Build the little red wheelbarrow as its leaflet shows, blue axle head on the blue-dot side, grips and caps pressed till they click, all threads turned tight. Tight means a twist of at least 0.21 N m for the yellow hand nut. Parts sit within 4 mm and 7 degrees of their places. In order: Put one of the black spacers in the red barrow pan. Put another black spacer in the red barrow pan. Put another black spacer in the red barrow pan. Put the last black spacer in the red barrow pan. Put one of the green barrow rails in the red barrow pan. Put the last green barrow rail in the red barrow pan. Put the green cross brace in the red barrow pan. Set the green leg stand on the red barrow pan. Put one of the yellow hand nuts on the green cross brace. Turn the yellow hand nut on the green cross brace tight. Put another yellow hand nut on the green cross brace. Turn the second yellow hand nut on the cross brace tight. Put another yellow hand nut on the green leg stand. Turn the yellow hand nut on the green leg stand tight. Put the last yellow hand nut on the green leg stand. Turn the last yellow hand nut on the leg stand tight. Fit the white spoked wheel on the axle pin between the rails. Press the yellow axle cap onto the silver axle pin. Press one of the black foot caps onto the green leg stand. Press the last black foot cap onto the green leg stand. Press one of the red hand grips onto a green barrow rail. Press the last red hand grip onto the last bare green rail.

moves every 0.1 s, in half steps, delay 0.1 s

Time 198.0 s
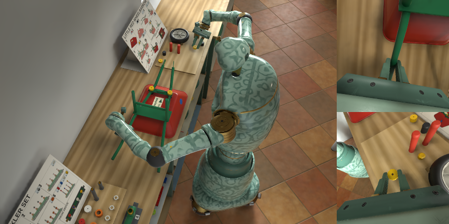C553 R545875666461576449420499560026e613807645 L447875493515594530590500457015e489815425

R413446440501486498500
R404462435500484500500e447514505
R402474429500482500500e433512505
R404478428502482501500
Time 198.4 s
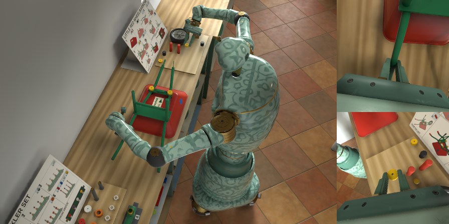C553 R526864653468577445414499550026e602809646 L447875493515594530590500457015e489815425

R406480423502482501500
R411480418502482499500
R416480412502482499500
R419480409500482500500
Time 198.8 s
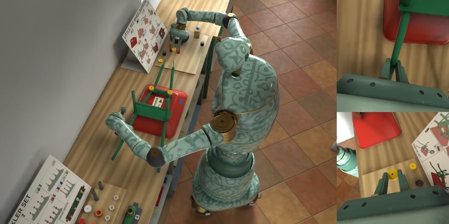C553 R506860636476578442407499538026e585812645 L447875493515594530590500457015e489815425

R424480406500482500500
R429480402501482502500
R435478398501482502500
R438478395500482500500
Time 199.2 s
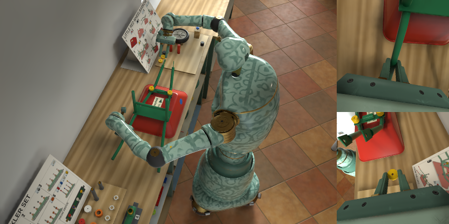C553 R489856616484578440403499525026e568813640 L447875493515594530590500457015e489815425

R441478392500482500500
R445480391500482500500
R451478389498482501500
R454480388498482501500
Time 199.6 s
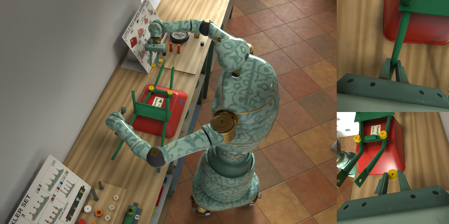C553 R476851592493578438401500511026e550812629 L447875493515594530590500457015e489815425

R460480387499482502500
R465480381499482502500
R473478379498482501500
R479478379498482501500
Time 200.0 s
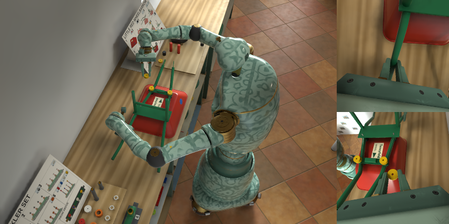C553 R468847567502578437400500497026e536810615 L447875493515594530590500457015e489815425

R485482379498484501500
R487486379496484501500
R488496381496484501500
R490512390496484501500
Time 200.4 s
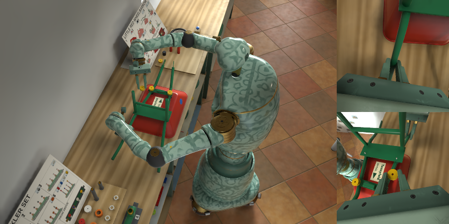C553 R464844541510577436401500484026e526808597 L447875493515594530590500457015e489815425

R494536429
R498550471
R501536496
R502514499500500500500
